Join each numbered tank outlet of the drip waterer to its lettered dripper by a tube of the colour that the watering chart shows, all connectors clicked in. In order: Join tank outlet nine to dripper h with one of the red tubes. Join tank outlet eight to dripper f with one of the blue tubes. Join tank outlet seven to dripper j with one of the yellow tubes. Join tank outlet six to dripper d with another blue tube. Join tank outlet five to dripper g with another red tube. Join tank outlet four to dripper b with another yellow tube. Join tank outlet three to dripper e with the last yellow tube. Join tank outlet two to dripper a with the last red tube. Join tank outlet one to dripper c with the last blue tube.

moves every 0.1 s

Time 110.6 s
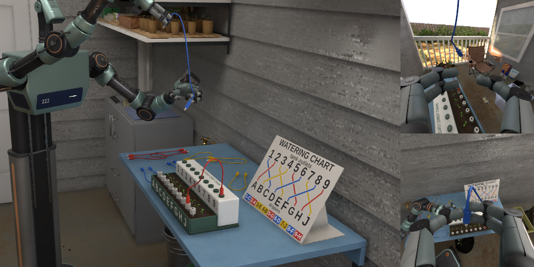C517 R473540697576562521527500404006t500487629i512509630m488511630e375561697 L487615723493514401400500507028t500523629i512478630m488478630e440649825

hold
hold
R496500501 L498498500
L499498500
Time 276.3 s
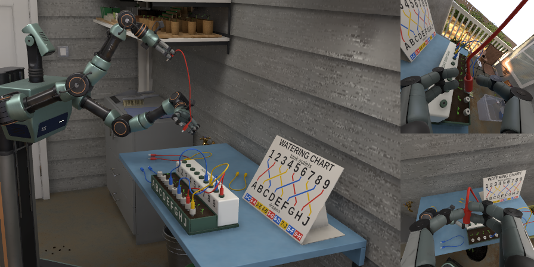C517 R474576749577561519524500403006t500487629i512509631m488511631e381604732 L489653751519529406419451468028t500523629i512478631m488478630e410672825

hold
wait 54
L497498502500501499500t500498500i500502500m500501500
L497497504499501498500t500494500i500505500m500505500
L497497504499500498500i500505500
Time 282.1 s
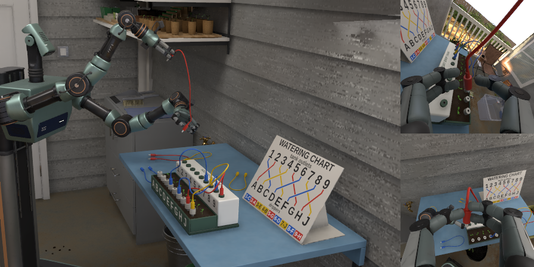C517 R474576749577561519524500403006t500487629i512509631m488511631e381604732 L489653752518528406418452469022t500520629i512481631m488481630e410672826

Li500505500m500505500
Lt500498500i500505500m500505500
Lt500498500i500505500m500505500
Lt500497500i500505500m500505500
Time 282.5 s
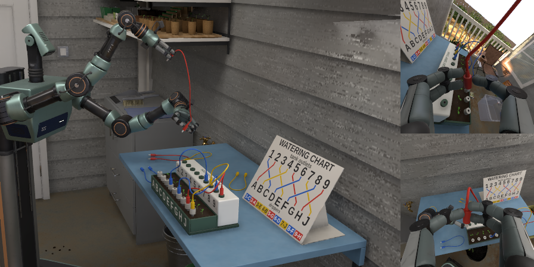C517 R474576749577561519524500403006t500487629i512509631m488511631e381604732 L489652752519528406418452469013t500516629i512487631m488487630e410673826

R499500499500499500500 Lt500497500i500505500m500505500
R503507497501496499500 Lt500496500i500505500m500505500
R508515494503493497500 Lt500500499i500501500m500501500
R513527489505489495500 L499499499t500495496i500504497m500504497
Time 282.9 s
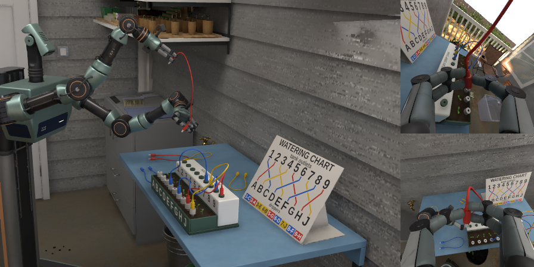C517 R476580748577559525530501405006t500487629i512509631m488511631e382607730 L489652752519528406418452469009t500515630i512490631m488489631e410673826

R516535485506485492500 Lt500488493i500509494m500509494
R517542483506484489500 Lt500485491i500512493m500512493
R514543483506485486500 L499498499500500499500
R510543483507486484500 L500496501503497496500t500487492
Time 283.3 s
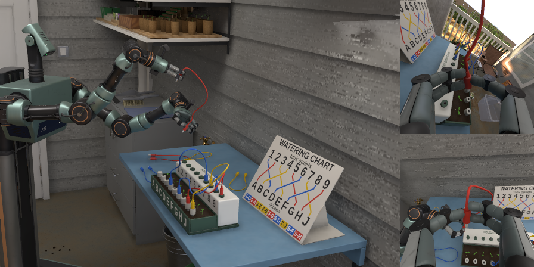C517 R483597741578543546551502414006t500487629i512509631m488511631e386629722 L489652752519528406418453469006t500513628i512491630m488490630e410673826

R507543483507488482500 L501493504506493492500
R503542483507492482500 L503488507509488486500
R500545482507494481500 L505482512512484482500
R496546481508497482500 L506473519512480479500
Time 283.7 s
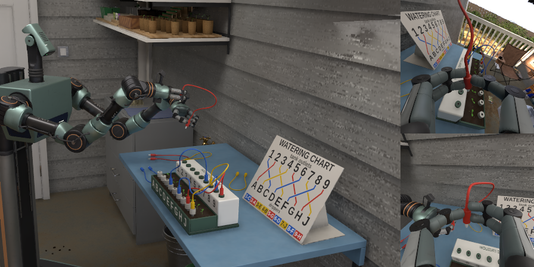C517 R485615734580517558559495420006t500487629i512509631m488511631e382655715 L492647756543534416418476449006t500513629i512491630m488490630e407676824

R493548480508500484500 L505467525511478478500
R491547480507502486500 L502463530508478479500
R489545481506503488500 L498461533506478480500
R489535486505503491500 L496468529504482485500
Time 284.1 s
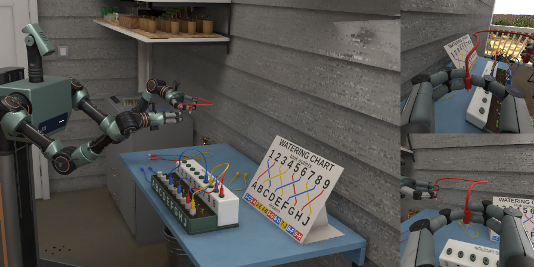C517 R481634726583497556556492417006t500487629i512509631m488511631e371678713 L494632769574524438435505424006t500513629i512491630m488490630e403680821

R491525490504503494500 L495476522502487490500
R495512495 L497487512501493494500
L499495505
hold
